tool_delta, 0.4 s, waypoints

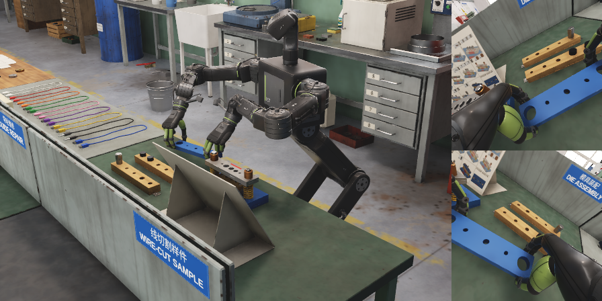R -222 870 2049, 14 98 -11, -65 0 -76, 50, tips 15 13 124, 23 78 125, 6 78 125, -10 42 57, -22 41 52. L -70 866 1918, -12 99 12, 67 -1 75, 50, tips 15 -14 125, 23 -79 126, 6 -79 125, -10 -42 56, -22 -42 51. Base. Camera 939, -1 41 91, 100 3 0

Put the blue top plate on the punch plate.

R521478430497500518485t503540488i498477495m500480494r499501499l500500500 L508492430497501517485t504460488i498521496m500521494r500500500l500500500 B500500500
